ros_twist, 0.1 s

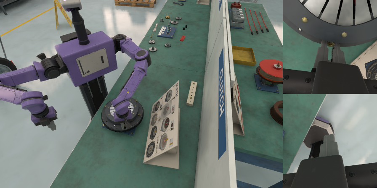R 400 -370 211, -1 1 -100, -20 -98 0, 0. L 546 -43 94, 0 0 -100, 40 92 0, 12. Base. Camera 1044 -258 927, -57 39 -73, 59 81 -2

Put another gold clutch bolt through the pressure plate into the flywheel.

right_twist: {linear: {x: 0.000, y: 0.000, z: 0.000}, angular: {x: 0.00, y: 0.00, z: 0.00}}
right_gripper: {position: 0.000}
left_twist: {linear: {x: -0.001, y: 0.003, z: 0.005}, angular: {x: 0.05, y: -0.01, z: 0.00}}
left_gripper: {position: 0.022}
cmd_vel: {linear: {x: 0.000, y: 0.000}, angular: {z: 0.00}}
